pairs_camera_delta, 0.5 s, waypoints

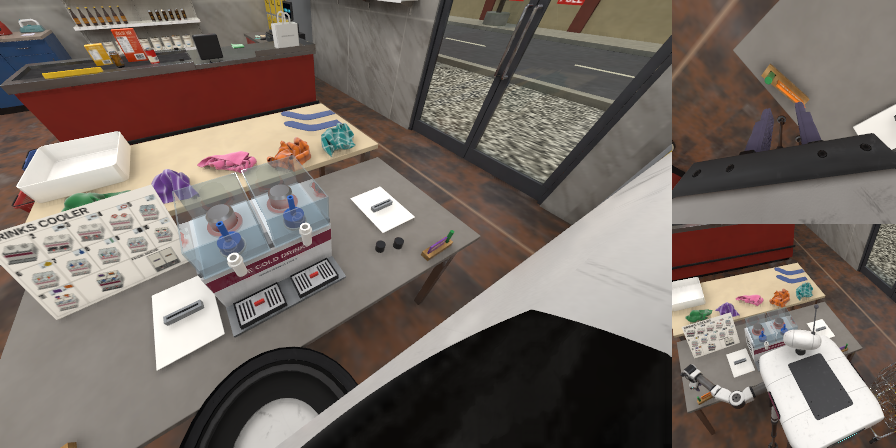R -668 436 346, -3 67 74, -10 -74 67, 32. Base. Camera 742, 0 -67 -74

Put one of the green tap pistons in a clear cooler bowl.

position x=-26 y=+66 z=+29 rotation rx=+0.2 ry=-3.5 rz=-5.3 | base forward=+0 left=+0 turn_left=+0.0
